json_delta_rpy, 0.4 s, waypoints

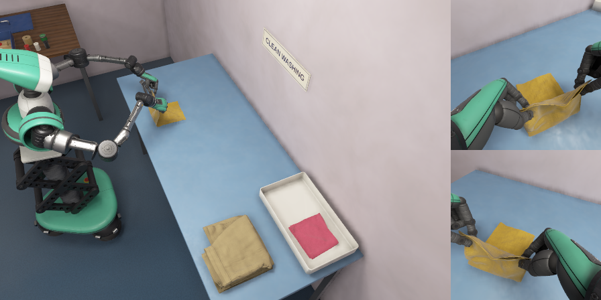R 637 -65 933, -10 41 -90, 99 -6 -14, 0, tips 15 40 125, 16 54 126, 6 45 63, -10 43 56, -22 42 51. L 645 68 932, -15 -40 -90, -99 6 14, 0, tips 15 -39 124, 17 -52 125, 6 -45 63, -10 -43 56, -22 -42 51. Base. Camera 354 -1522 2320, 28 57 -77, 91 -42 2

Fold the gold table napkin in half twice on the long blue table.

{"right": {"position": {"x": -0.6, "y": -0.2, "z": -0.3}, "thumb": {"thumb_x": 4.6, "thumb_y": 37.5, "thumb_z": -19.8}, "index": {"index_x": 8.0, "index_y": -37.4, "index_z": -21.0}, "middle": {"middle_x": 0.0, "middle_y": 0.0, "middle_z": -0.1}, "ring": {"ring_x": -0.1, "ring_y": 0.2, "ring_z": -0.3}, "little": {"little_x": 0.6, "little_y": -0.5, "little_z": -0.3}}, "left": {"position": {"x": 0.0, "y": 0.1, "z": 0.1}, "thumb": {"thumb_x": 3.9, "thumb_y": -34.3, "thumb_z": -17.7}, "index": {"index_x": 6.8, "index_y": 32.5, "index_z": -19.7}, "middle": {"middle_x": 0.0, "middle_y": 0.9, "middle_z": 0.5}, "ring": {"ring_x": -0.1, "ring_y": 0.3, "ring_z": -0.1}, "little": {"little_x": 0.4, "little_y": 0.0, "little_z": 0.0}}, "base": {"forward": -0.1, "left": 0.0, "turn_left": 0.0}}
